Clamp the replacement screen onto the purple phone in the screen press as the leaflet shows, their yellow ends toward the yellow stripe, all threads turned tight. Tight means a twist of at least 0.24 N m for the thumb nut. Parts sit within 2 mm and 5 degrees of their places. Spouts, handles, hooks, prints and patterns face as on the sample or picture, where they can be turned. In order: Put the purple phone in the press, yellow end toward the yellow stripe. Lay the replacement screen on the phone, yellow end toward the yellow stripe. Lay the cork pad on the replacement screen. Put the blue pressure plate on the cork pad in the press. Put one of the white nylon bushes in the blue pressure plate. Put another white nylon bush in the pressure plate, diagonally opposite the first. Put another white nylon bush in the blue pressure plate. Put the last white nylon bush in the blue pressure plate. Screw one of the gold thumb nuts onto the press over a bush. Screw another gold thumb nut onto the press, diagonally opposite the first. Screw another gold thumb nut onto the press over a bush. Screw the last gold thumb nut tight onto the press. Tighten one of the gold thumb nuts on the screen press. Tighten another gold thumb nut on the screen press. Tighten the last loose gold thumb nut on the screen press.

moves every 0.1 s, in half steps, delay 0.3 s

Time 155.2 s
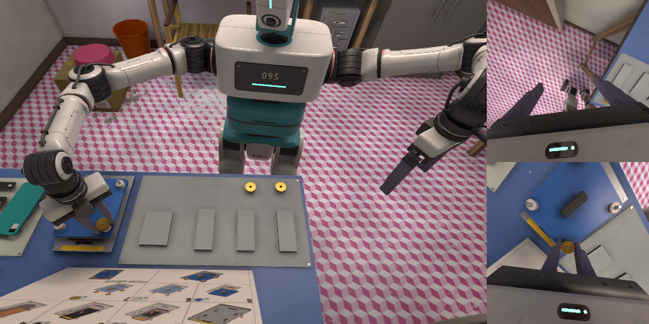C553 R410671321500600500576500565032e401612396 L603635339500600500413500450128e647584397

hold
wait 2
R500484500
R502470501500498500500
R520462509500486500500
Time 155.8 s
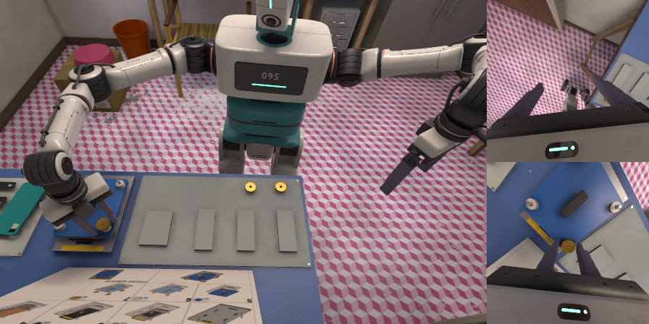C553 R410671321500600500576500566044e401612396 L603635339500600500413500450128e647584397

R543466517500470500500
R568478529502452501500e496488507
R591492537502438501500e496492507
R603500542500430500500e498496503
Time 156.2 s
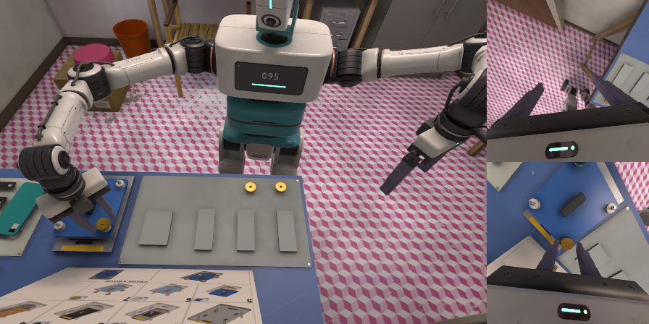C553 R412666322500600500573500569044e401610396 L603635339500600500413500450128e647584397

R603502542501428498500
R603500542501428498500
R603500542501428498500
R605500543503430499500
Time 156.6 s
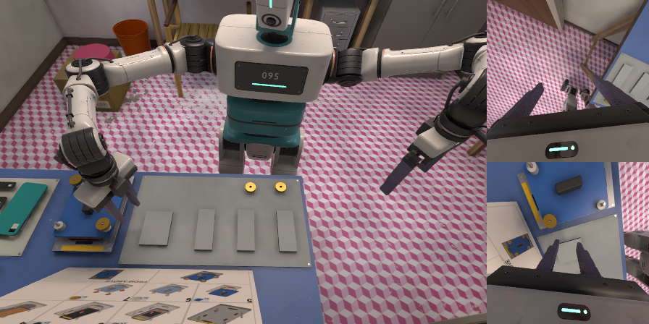C553 R428663328499600500543501590044e400609397 L603635339500600500413500451128e647584397

R605500543503430499500
R604502540501430498500
R604502540501430498500e539492460
R603504542501430498500e544488458
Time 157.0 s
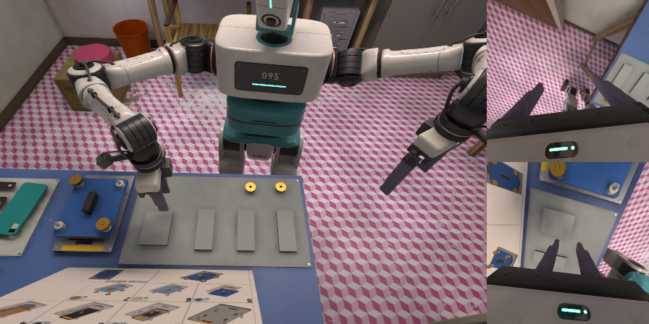C553 R453663338499600499484500599044e403609393 L603635339500600500413500450128e647584397

R603506542501428498500e551498455
R603510542501428498500e556504453
R601516541501430498500
R598524539500430500500
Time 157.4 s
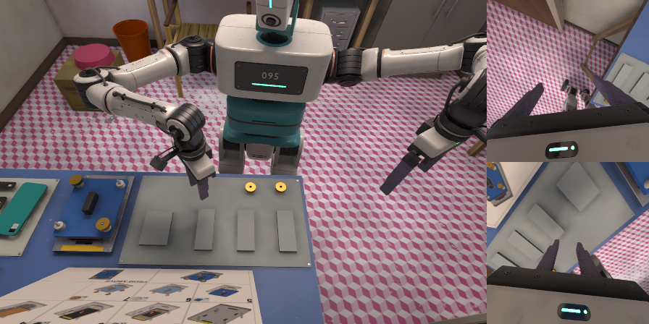C553 R475664347500600500435500576044e411607384 L603634339500600500413500451128e647584397

R594532537500432500500
R576546531501438498500
R554554521501446498500
R530550512501466498500
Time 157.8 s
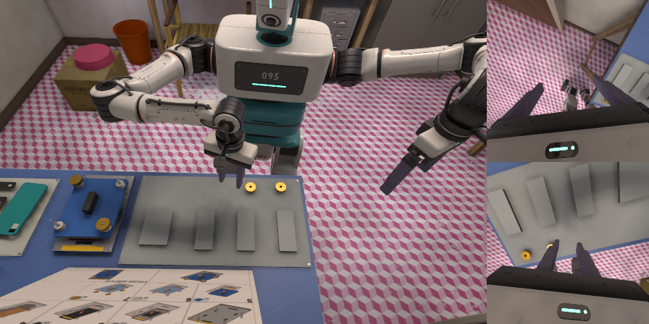C553 R498667356500600500405500532044e425609374 L603635339500600500413500450128e647584397

R511538504
R503520499498498499500
hold
R498500499500500500500
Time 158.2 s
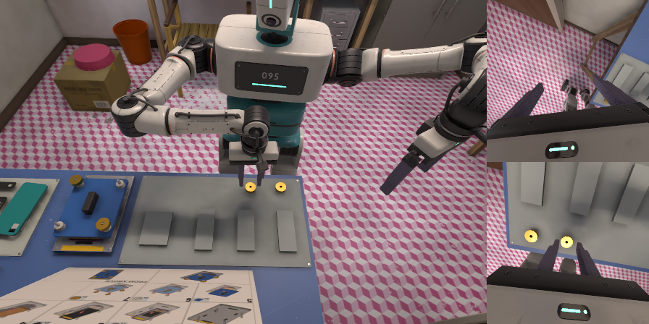C553 R510678361500600500400500493044e436615368 L603635339500600500413500451128e647584397

hold
hold
R500504500
R500510500
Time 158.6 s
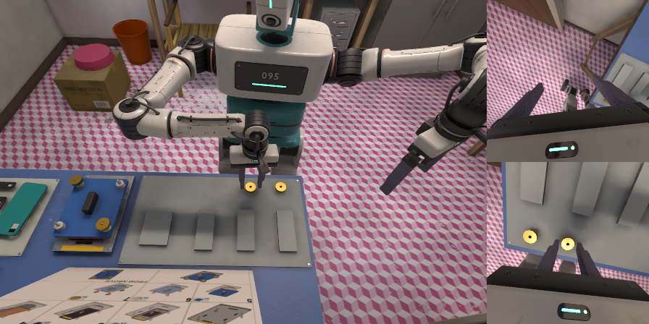C553 R510680361500600500400500492044e436616368 L603635339500600500413500451128e647584397

R500518500
R500520500
R500518500
R500512500
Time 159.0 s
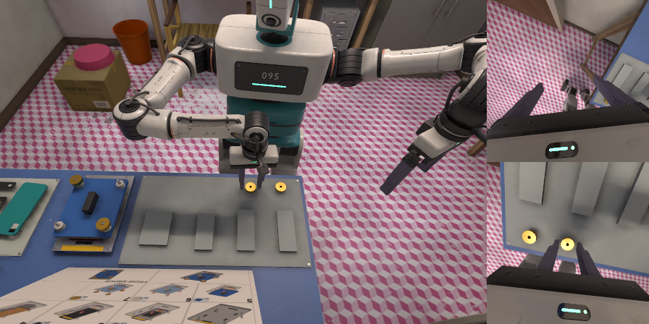C553 R510681361500600500400500492044e436617368 L603635339500600500413500450128e647584397

R500506500
hold
hold
R500500500500500500485
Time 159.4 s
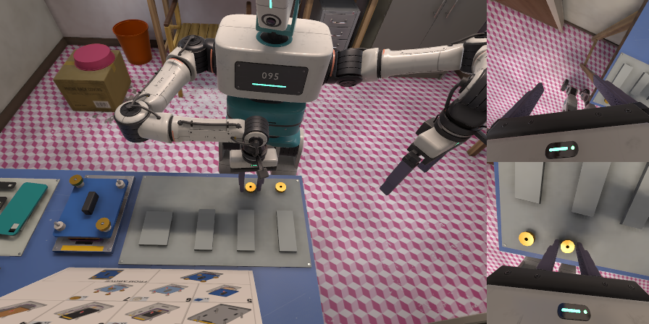C553 R510685361500600500400500492044e436619368 L603635339500600500413500450128e647584397

hold
hold
hold
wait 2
R500500500500500500494
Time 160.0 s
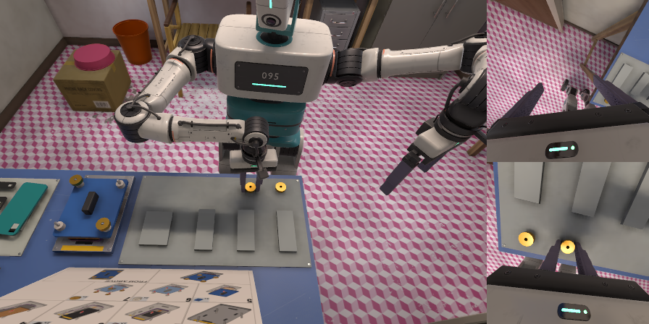C553 R510685361500600500400500492034e436619368 L603635339500600500413500450128e647584397

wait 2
R500484500500498500500
R498466499500496500500
R484446496500482500500e485464506 Le500500500
R466432490500466500500
R441432483500454500500
R421444477502448501500
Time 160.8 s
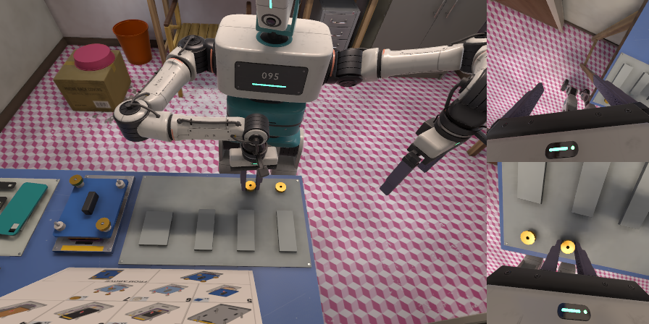C553 R510682361500600500400500491033e436617368 L603635339500600500413500450128e647584397

R406458472502446501500
R398470470500446500500
R396480469499446502500
R396488469499444502500
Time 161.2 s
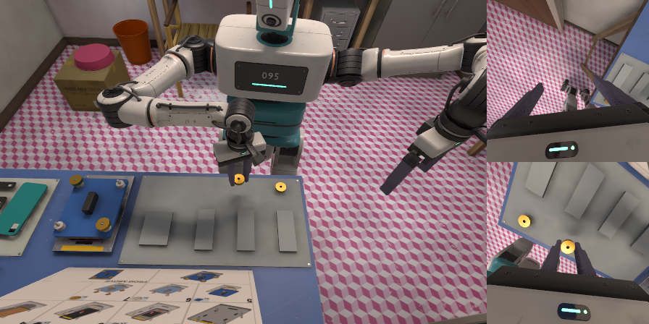C553 R498668357500600500408500460033e425610374 L603635339500600500413500450128e647584397

R394494468499444502500
R393496465499444502500
R394498468499444502500e459500548
R394500468499446502500e467500543
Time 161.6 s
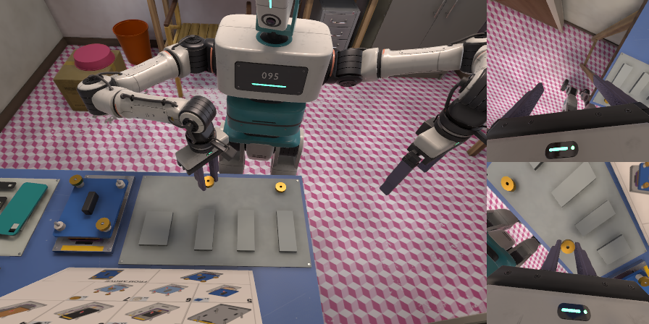C553 R476663351501600500432500427033e410611385 L603635339500600500413500450128e647584397

R395500466499446502500e470504541
R394500468500444500500e476504535
R394500468499444502500e482502529
R394500468499444502500e487498523
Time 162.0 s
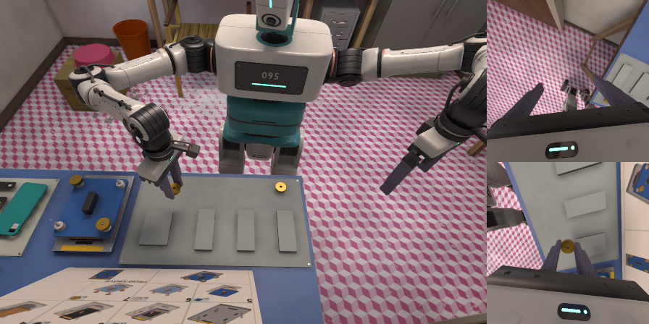C553 R453663344501600500467500406033e401612396 L603635339500600500413500450128e647584397

R394500468499444502500
R395498466499444502500
R395498466499444502500
R395500466499444502500
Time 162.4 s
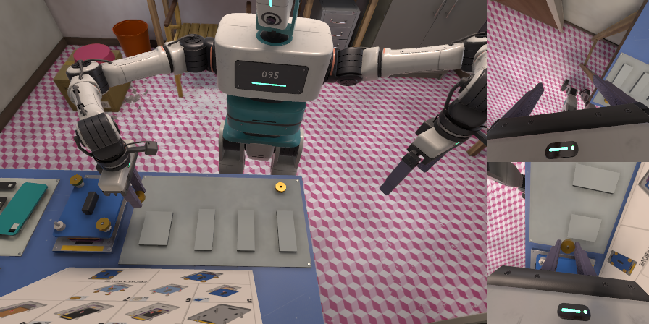C553 R429663337501600501507501400033e397613402 L603635339500600500413500450128e648584397

R395502466497444501500
R395502466497444501500
R400504467497446501500
R408506467498448503500
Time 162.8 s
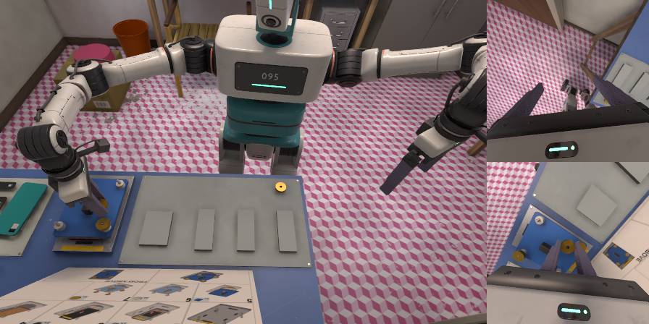C553 R406663330501600501547501412033e397613402 L603634339500600500413500451128e647584397

R434510474498462503500
R462510486498478503500
R483506493499490502500
hold
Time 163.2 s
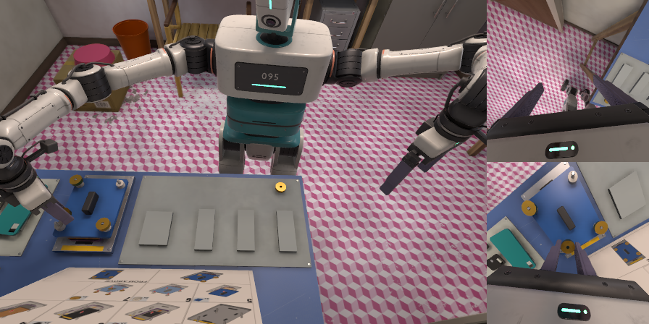C553 R384664324501600501577499437033e401612395 L603635339500600500413500450128e647584397

hold
hold
hold
hold
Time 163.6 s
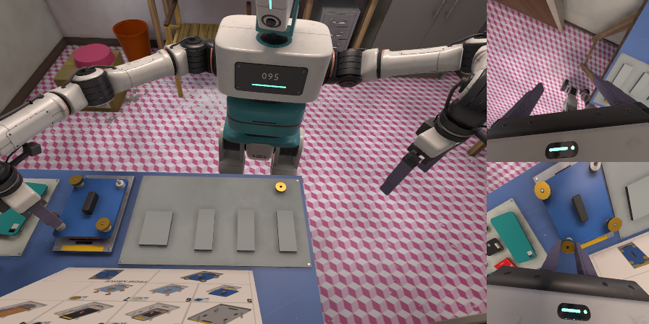C553 R379666322500600500583500445033e404611392 L603635339500600500413500450128e647584397

R501502498
R500506496
R501510498
R500512500
R500514500
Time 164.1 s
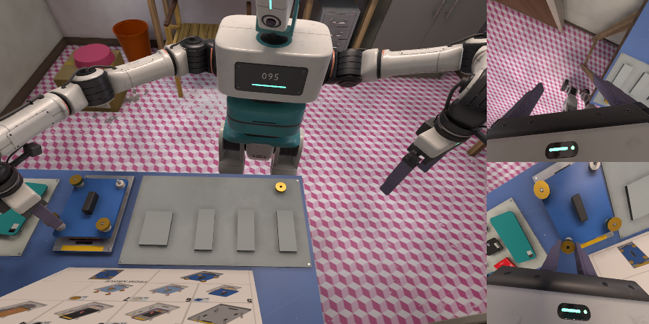C553 R379666322500600500583500445033e404611391 L603635339500600500413500450128e647584397

R500514500e497498505
R500512500
R500510500
hold
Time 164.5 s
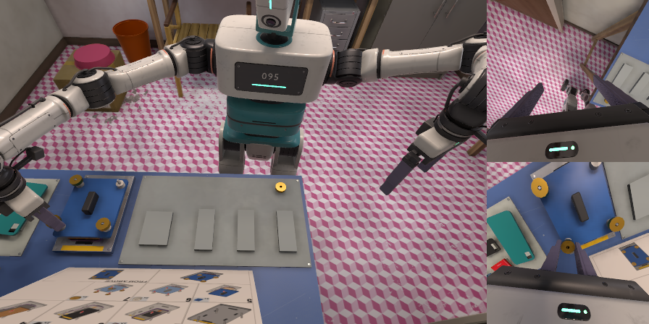C553 R379669322500600500583500445033e404612391 L603635339500600500413500451128e647584397

hold
R500502500500546500500
R500502500500590500500
R500502500500608500500
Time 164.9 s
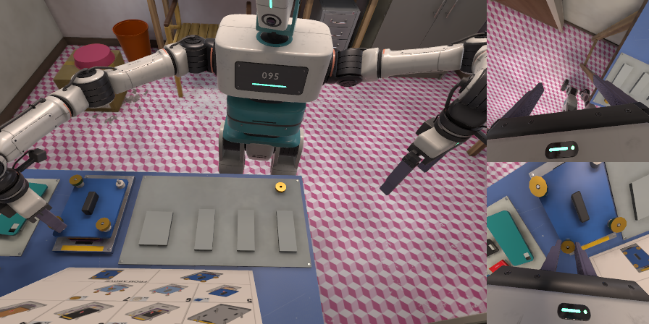C553 R379670322500600500583500445033e404612392 L603635339500600500413500450128e647584397

R500502500500608500500
R500502500500608500500
R500502500500610500500
R500502500500610500500e499496502
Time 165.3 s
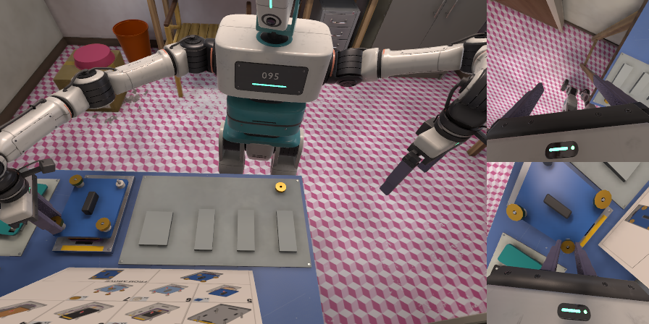C553 R379670322500600500534500406033e404613392 L603635339500600500413500450128e647584397

R500502500500610500500
R500502500500610500500
R500502500500610500500
R500502500500608500500
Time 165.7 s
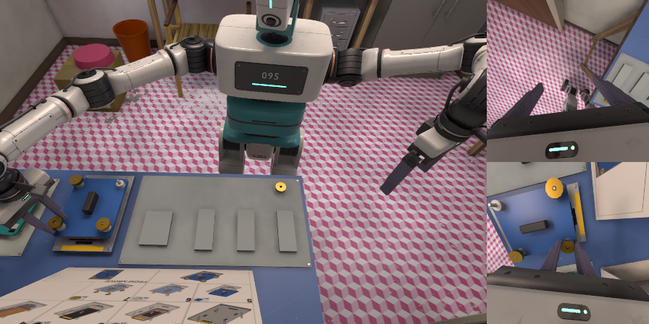C553 R379670322500600500455500411033e404613392 L603635339500600500413500450128e647584397

R500502500500608500500
R500502500500610500500e501498498 Le500500500
R500502500500610500500
R500502500500610500500
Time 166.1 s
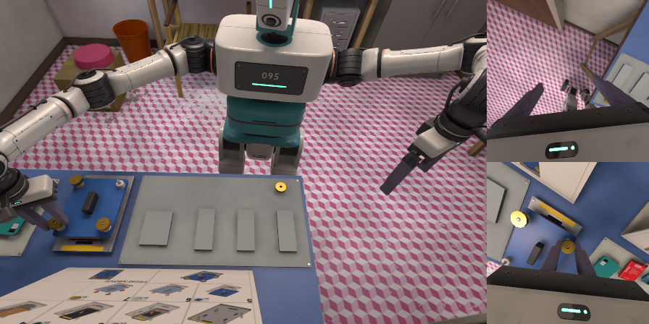C553 R379670322500600500404500472033e403614392 L603635339500600500413500450128e647584397

R500502500500610500500
R500502500500610500500
R500502500500608500500e502496497 Le500500500
R500502500500608500500
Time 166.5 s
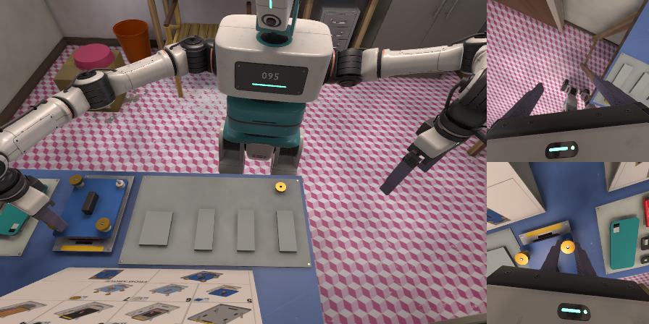C553 R379670322500600500414500551033e403614392 L603635339500600500413500450128e647584397

R500502500500610500500
R500502500500610500500
R500502500500610500500
R500502500500610500500
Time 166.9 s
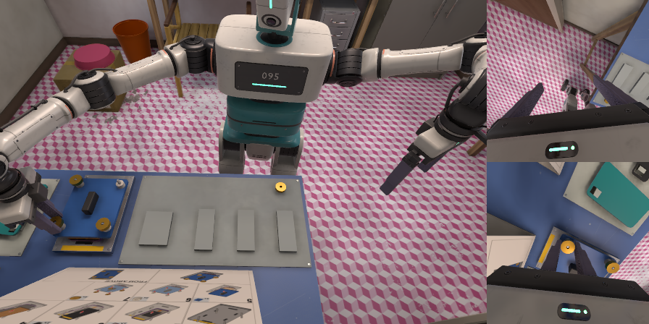C553 R379671322500600500478500598033e403614392 L603635339500600500413500450128e647584397

R500502500500610500500e503496499
R500502500500608500500
R500502500500608500500
R500502500500610500500
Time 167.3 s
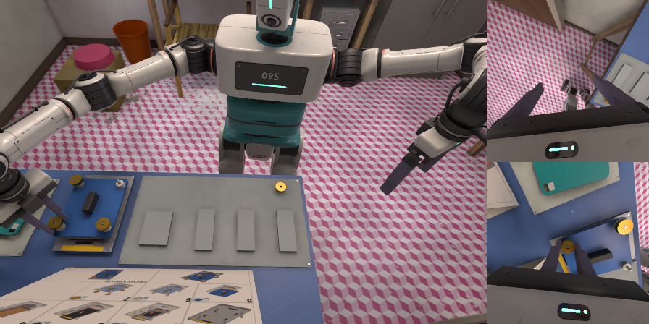C553 R379671322500600500557500582033e404615392 L603635339500600500413500450128e647584397

R500502500500602500500
R500502500500564500500
hold
R500502500500504500500
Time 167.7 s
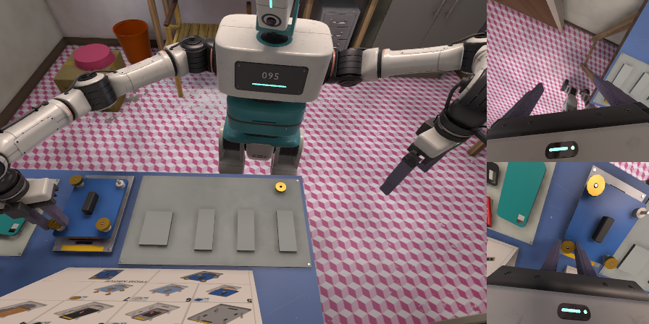C553 R379671322500600500599500515033e404615391 L603635339500600500413500450128e647584397

hold
hold
R500502500500500500510
R500502500500500500507
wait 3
